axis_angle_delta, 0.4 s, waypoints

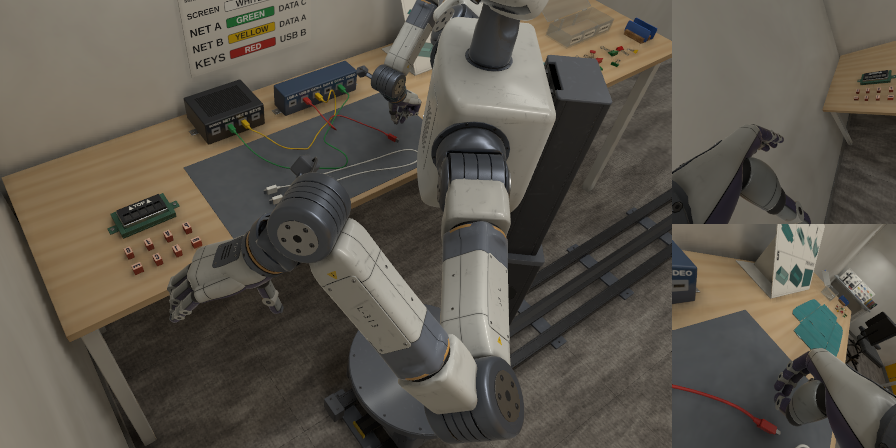R 157 -482 48, 0 0 -100, -57 -82 0, 1, tips 16 41 122, 23 57 124, 6 56 124, -10 40 64, -21 39 58. L 397 483 478, 0 0 -100, -100 0 0, 96, tips 15 12 123, 21 -106 124, 4 -106 125, -13 -107 122, -28 -104 102. Base. Camera 243 875 1097, 4 -66 -75, -99 -10 4

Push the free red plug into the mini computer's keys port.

right position: 0.3 1.1 -0.3; gripper: 1.1; thumb: -0.1 -0.7 0.2; index: 0.0 0.3 0.1; middle: 0.0 0.4 0.1; ring: 0.0 0.0 0.2; little: 0.0 0.0 0.2
left position: 0.0 0.0 0.0
base: 0.0 0.0 0.0
